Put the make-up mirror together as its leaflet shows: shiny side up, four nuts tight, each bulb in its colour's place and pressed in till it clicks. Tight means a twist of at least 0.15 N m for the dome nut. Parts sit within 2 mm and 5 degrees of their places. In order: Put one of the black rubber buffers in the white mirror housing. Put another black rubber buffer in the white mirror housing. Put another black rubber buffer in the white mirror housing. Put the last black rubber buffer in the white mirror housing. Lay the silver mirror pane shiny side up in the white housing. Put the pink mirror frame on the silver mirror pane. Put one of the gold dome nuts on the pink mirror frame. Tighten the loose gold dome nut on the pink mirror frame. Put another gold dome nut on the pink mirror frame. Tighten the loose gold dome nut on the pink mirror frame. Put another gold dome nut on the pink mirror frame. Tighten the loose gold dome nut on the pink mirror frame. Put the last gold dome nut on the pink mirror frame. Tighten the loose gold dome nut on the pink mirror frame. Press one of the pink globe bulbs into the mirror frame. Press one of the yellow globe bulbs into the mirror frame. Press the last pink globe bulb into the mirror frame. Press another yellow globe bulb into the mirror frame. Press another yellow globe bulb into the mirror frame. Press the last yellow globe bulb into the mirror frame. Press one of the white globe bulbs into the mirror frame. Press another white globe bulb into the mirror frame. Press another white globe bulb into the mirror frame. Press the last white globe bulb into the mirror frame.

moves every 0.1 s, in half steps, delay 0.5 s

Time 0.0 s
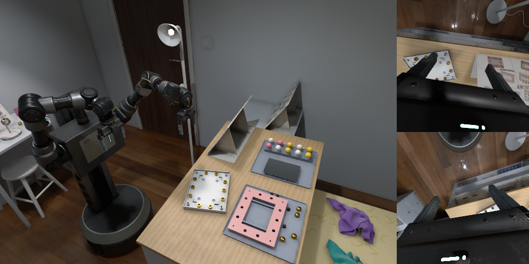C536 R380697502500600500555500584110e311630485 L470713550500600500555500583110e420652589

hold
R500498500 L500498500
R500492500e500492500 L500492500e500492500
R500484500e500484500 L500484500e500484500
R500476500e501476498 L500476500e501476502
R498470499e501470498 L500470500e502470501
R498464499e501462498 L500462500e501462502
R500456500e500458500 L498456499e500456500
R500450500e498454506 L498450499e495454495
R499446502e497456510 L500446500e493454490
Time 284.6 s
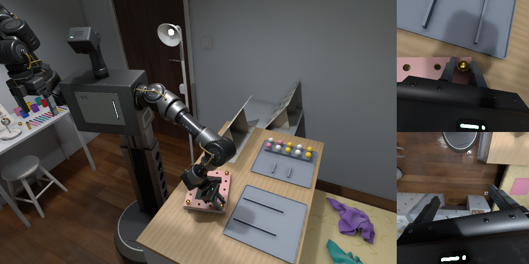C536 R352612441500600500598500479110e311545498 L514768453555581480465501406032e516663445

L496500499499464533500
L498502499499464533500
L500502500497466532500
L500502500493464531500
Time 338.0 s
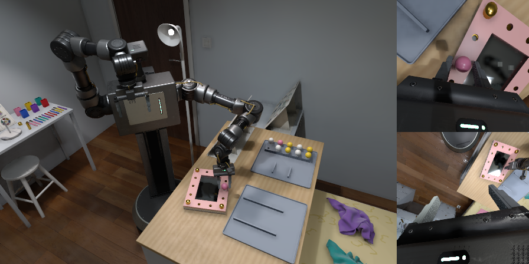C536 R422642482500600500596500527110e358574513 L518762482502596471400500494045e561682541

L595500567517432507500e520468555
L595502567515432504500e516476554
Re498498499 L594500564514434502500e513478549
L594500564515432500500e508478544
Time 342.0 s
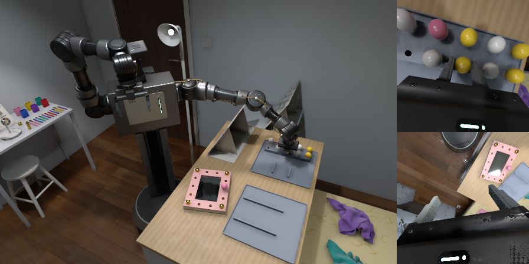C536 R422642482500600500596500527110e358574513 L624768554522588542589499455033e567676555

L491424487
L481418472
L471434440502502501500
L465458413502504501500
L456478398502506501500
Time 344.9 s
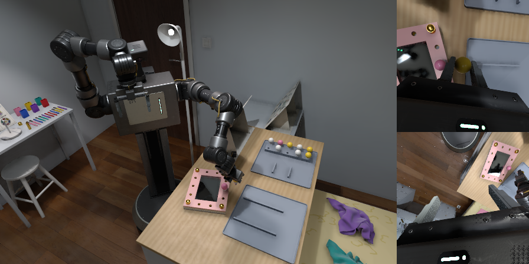C536 R422642482500600500596500527110e359574513 L527747476530588537579499439033e521648497

L389506504499504502500e423496478
L390508506499504502500e424502481
L398508506e430510484
L419508508500502500500
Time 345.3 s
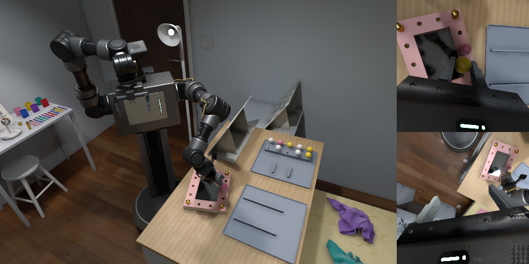C536 R422642482500600500596500527110e359574513 L503747475531588537577499436033e506647490

L440506506
L470504504
hold
hold
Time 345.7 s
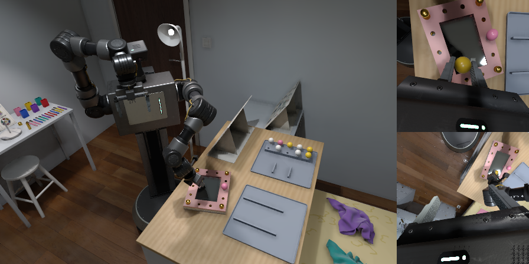C536 R422642482500600500596500527110e358574513 L481749476532588536575499434033e491648486

hold
L500522500
L498544499
L498554499
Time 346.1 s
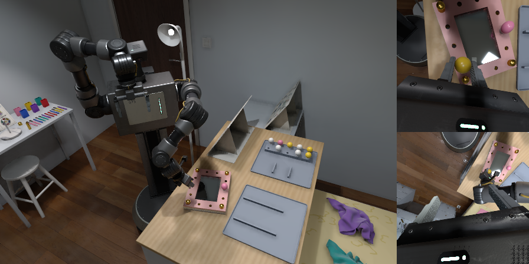C536 R422642482500600500596500527110e358574513 L473750477532588536575499434033e485649485

L501548498500502500500
L500532500
L499516502
L500512500
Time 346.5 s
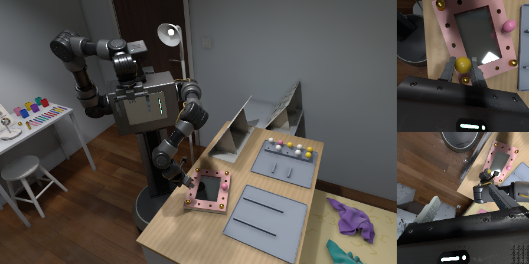C536 R422642482500600500596500527110e358574513 L473753477532588536575500434033e485650485

L500516500
L500518500
L500518500
L500518500
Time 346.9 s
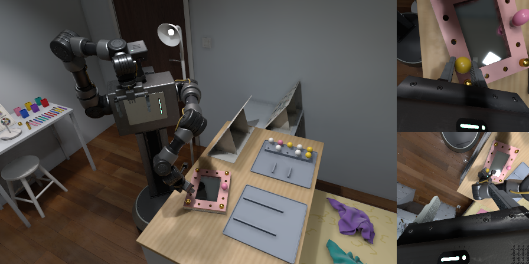C536 R422642482500600500596500527110e358574513 L473761477532588536574500433033e483659484

L500516500
L499510502
L499508502
hold
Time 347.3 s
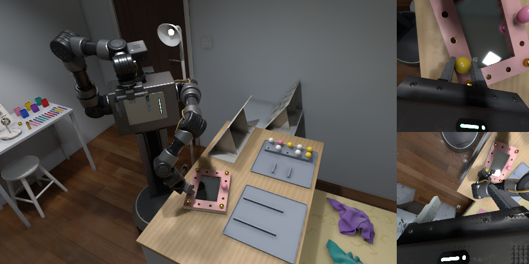C536 R422642482500600500596500527110e358574513 L473765477532588535574500433033e482662484

hold
L500502500
L500498500
L500496500
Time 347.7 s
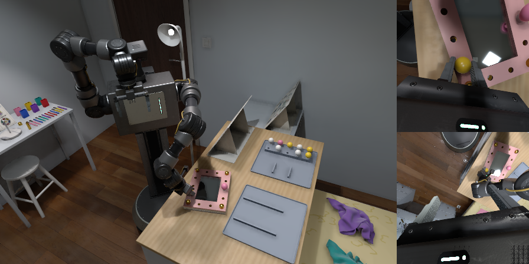C536 R422642482500600500596500527110e358574513 L473766476533588535574499433033e482663484

hold
hold
L500500500
L500502500500500500514
L500504500500500500512
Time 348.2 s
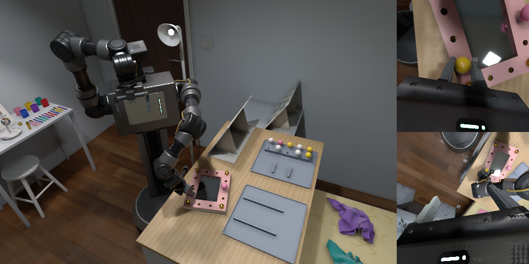C536 R422642482500600500596500527110e358574513 L473766476532588535574500433033e482663484

hold
hold
L500496500
L499474502e502472501
L502450501
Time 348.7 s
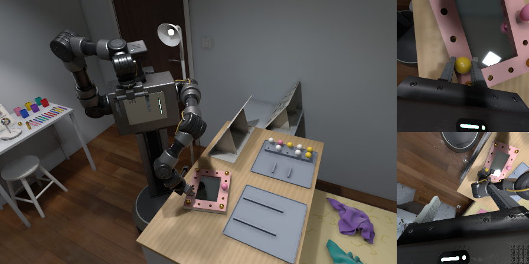C536 R422642482500600500596500527110e358574513 L473766476532588535574499433042e482663484

L516430501500498500500
L537424500499496502500
L572446496498492501500
L598478491496488501500
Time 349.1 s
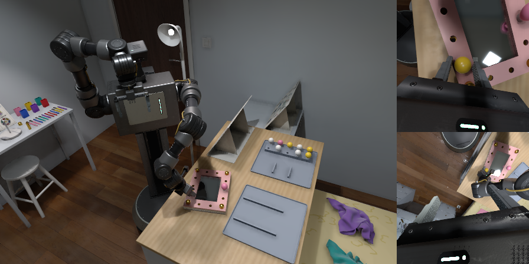C536 R422642482500600500596500527110e358574513 L473765477532588535574500433045e482662484

L612496493496486501500
L612500494496486501500e578486524
L611500498496486501500
L612500503494486498500
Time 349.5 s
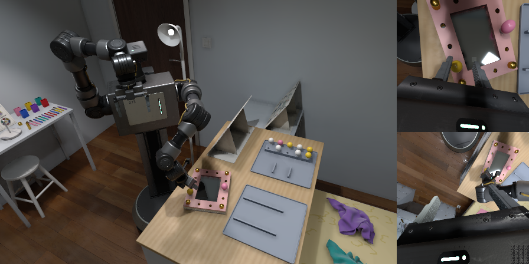C536 R422642482500600500596500527110e359575514 L480751476531588535576499435045e492650486

L612500507494486498500
L612500509496484501500
L613500513496484501500
L609500519494484500500e575510544
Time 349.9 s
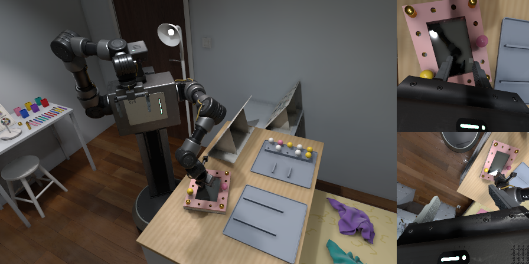C536 R422642482500600500596500527110e358574513 L504751475526590535583498444045e508648491

L608500522494484500500e572508547
L606500528496484501500e562510545
L605500532496484501500e561514549
L606500538496482501500e562518553
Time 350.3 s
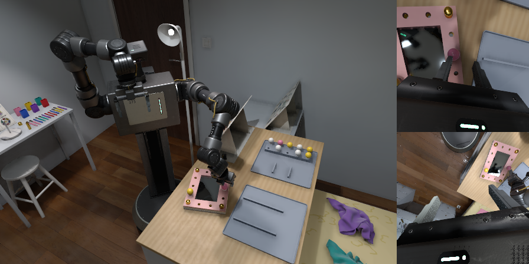C536 R422642482500600500596500527110e358574513 L527751477522591535588497453045e524648498

L602500544496482501500e556510553
L600500551496482499500
L594500556496480499500e549512555
L593500562496480501500e549518560
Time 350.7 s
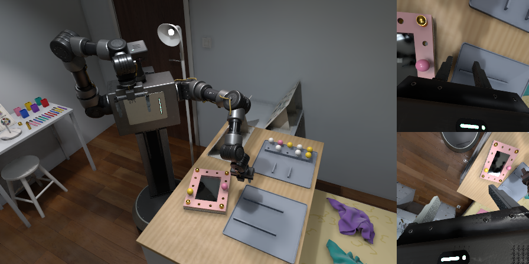C536 R422642482500600500596500527110e358574513 L550751482517593534593496464045e538650508

L589500567496480501500
L584500572496480501500
L578500578496480501500
L572498583498482501500
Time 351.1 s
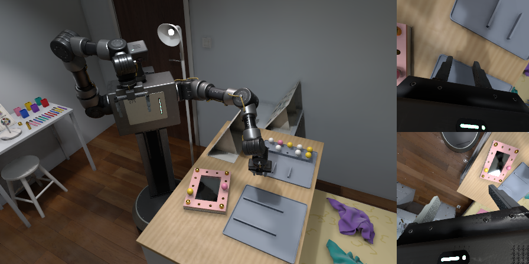C536 R422642482500600500596500527110e358574513 L571751492512594533597495478045e549653519

L566498590498482499500
L561500592498482499500
L556500595498480501500
L553500600499480502500e526520568
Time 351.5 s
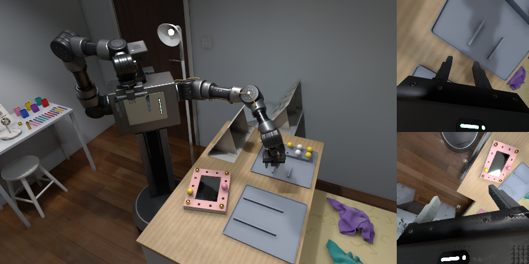C536 R422642482500600500596500527110e358575513 L589751507506595531600496492045e558656532

L545500604499482502500e525520574
L540500607499482502500
L534498605499484502500
L530498606500484500500
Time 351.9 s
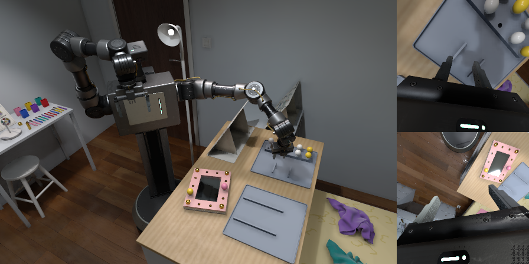C536 R422642482500600500596500527110e358575513 L601751524502595530600497504045e563657543

L524500605500484500500
L521500600499484502500
L514500581499488502500
L508500559500492500500
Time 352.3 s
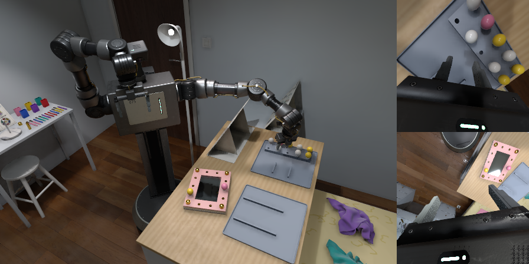C536 R422642482500600500596500527110e358574513 L610751546496596529598499518045e568660557

L504498530
L501498511
hold
hold
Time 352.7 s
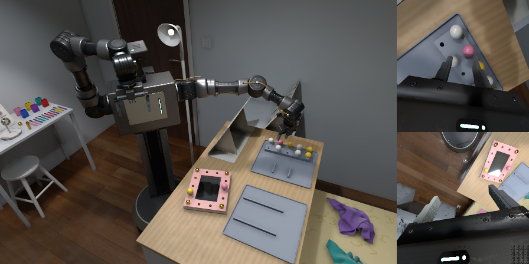C536 R422642482500600500596500527110e358574513 L615751569491596528596500530045e570662573

L501520498
L501542498e500530485
L500558500e499542481
Re500502500 L499562502e498540479
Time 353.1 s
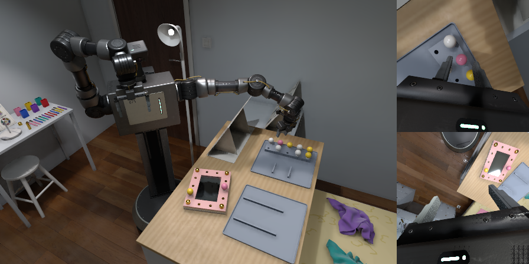C536 R422642482500600500596500527110e358574513 L616751573491596528595500531045e570663576

L500558500500500500500e497538480
L501544498
L500522500
L500508500
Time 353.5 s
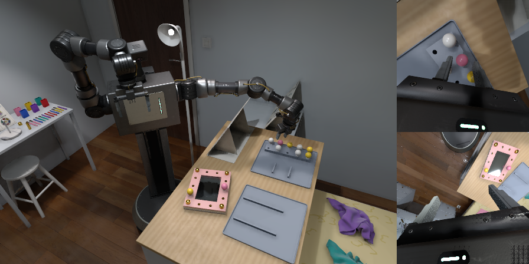C536 R422642482500600500596500527110e358574513 L616757573491596528595500531045e570665574

hold
L500498500500500500478
hold
hold
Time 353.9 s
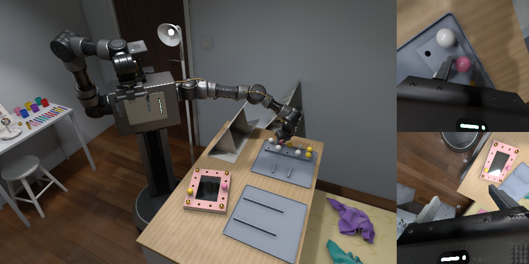C536 R422642482500600500596500527110e358574513 L616768573491595528595500531045e570673570

hold
hold
hold
hold
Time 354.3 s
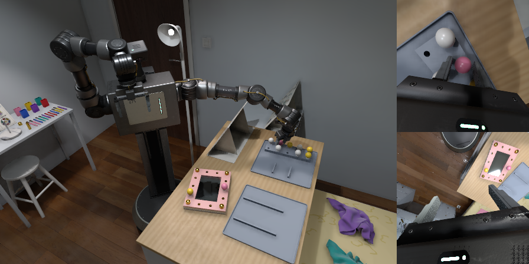C536 R422642482500600500596500527110e358574513 L616768573491596528595500531042e570674570

hold
L500476500
L498448499
L491424487
L484418470500502500500
L480430438500504500500
L480454411502508501500
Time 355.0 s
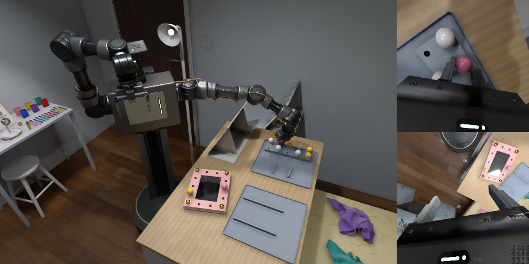C536 R422642482500600500596500527110e358574513 L616768573491595528595500531033e570673570

L474474395502510501500
L466484393500510500500
L457488396499508502500
L451490401498508501500
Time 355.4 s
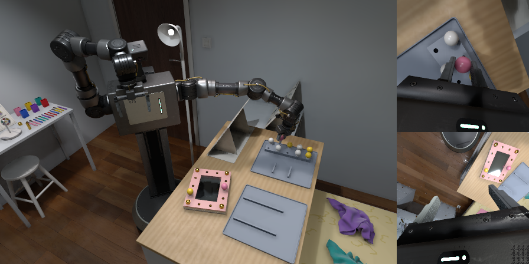C536 R422642482500600500596500527110e358574513 L614753569492596527595500530033e570664574

L446492404498510499500
L440494404498510499500
L434496410500510500500
L429498415499510502500
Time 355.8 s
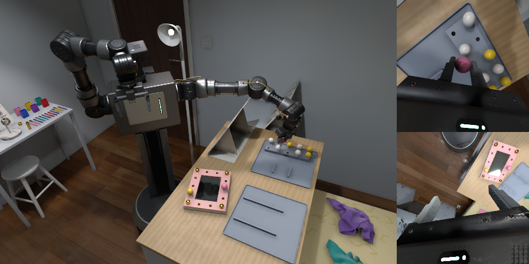C536 R422642482500600500596500527110e358574513 L608747547493596529597500524033e569660561

L423498420499512502500e481478451
L418498424499512502500e479476450
L412496431500510500500e480482455
L409498439500510500500e480488459
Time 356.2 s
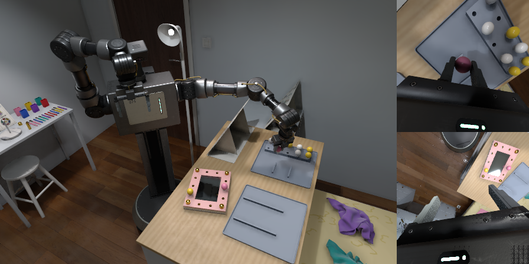C536 R422642482500600500596500527110e358574513 L597746527495596528599500517033e566657551

L406500444500510500500e477480458
L400500449499510502500e475484456
L396498456499510502500e476488460
L394498462499510502500e476496460
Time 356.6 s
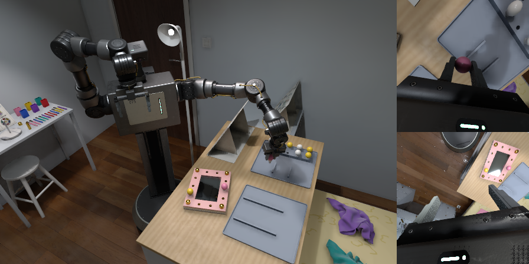C536 R422642482500600500596500527110e358574513 L580746511498596529600500509033e562653541

L393498465500508500500e471490456
L394500472500508500500e462482450
L390500477499510502500e462484452
L388500483499510502500e463494454
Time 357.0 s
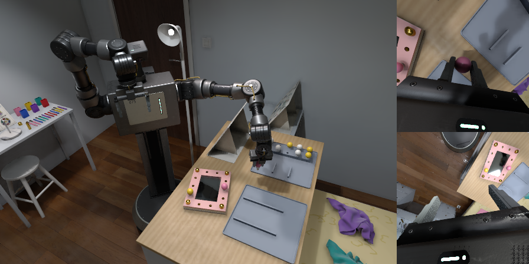C536 R422642482500600500596500527110e358574513 L560746499500596529600500501033e557650531

L389502487499508502500
L391504490502508501500
L391504494502508501500
L388506497500508500500
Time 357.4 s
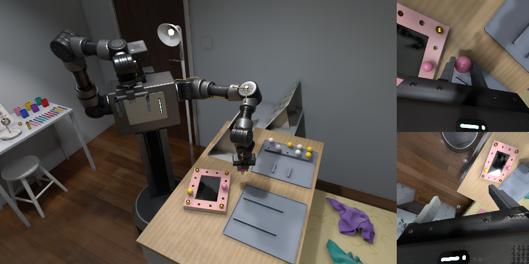C536 R422642482500600500596500527110e359574513 L538746493502596529600499495033e550647521

L388508499499506502500e445506451
L389508502501506502500
L393510505501508502500
L400512507500506500500
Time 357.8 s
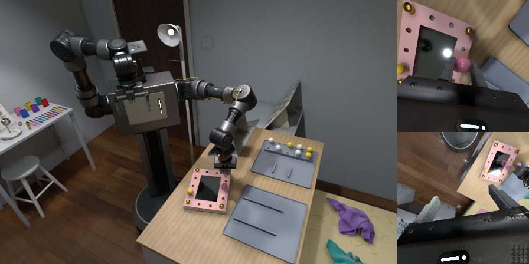C536 R422642482500600500596500527110e359574513 L514746490504596529599499488033e541649511

L421510509500504500500
L440506506500504500500
L470504504
L489502501
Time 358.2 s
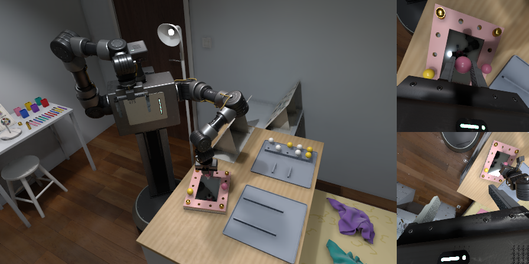C536 R422642482500600500596500527110e359575513 L491748490505596529599500483033e528651500

hold
hold
hold
hold
